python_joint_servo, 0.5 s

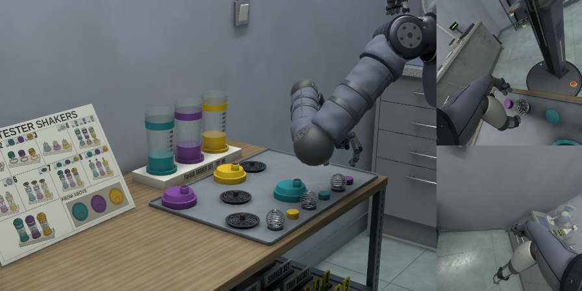R joints 100 19 -71 88 -116 98 -117, 589 -31 449, 0 0 -100, 100 0 0, 96, tips 15 -12 123, 21 106 124, 4 106 125, -13 107 122, -28 104 102. L joints -22 44 12 127 83 -95 -77, 264 279 91, 0 0 -100, 18 98 0, 57, tips 15 -11 124, 24 -83 126, 6 -83 125, -10 -40 66, -22 -39 60. Torso joints 779. Base. Camera -1439 1007 738, 93 -21 -31, -22 -98 0
right.servo_j([1.753, 0.328, -1.242, 1.541, -2.017, 1.711, -2.034])
right.gripper.move(0.096)
right.move_thumb(0.015, -0.012, 0.123)
right.move_index(0.021, 0.106, 0.124)
right.move_middle(0.004, 0.106, 0.125)
right.move_ring(-0.013, 0.107, 0.122)
right.move_little(-0.028, 0.104, 0.102)
left.servo_j([-0.385, 0.768, 0.208, 2.213, 1.447, -1.662, -1.339])
left.gripper.move(0.057)
left.move_thumb(0.015, -0.011, 0.124)
left.move_index(0.024, -0.083, 0.126)
left.move_middle(0.006, -0.083, 0.125)
left.move_ring(-0.010, -0.040, 0.066)
left.move_little(-0.022, -0.039, 0.060)
torso.move(0.779)
base.move(0.000, 0.000, 0.000)

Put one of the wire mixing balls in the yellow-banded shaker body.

right.servo_j([1.751, 0.329, -1.243, 1.543, -2.018, 1.710, -2.033])
left.servo_j([-0.386, 0.727, 0.158, 2.140, 1.390, -1.636, -1.409])
left.move_index(0.023, -0.083, 0.125)
left.move_little(-0.021, -0.039, 0.059)
torso.move(0.780)
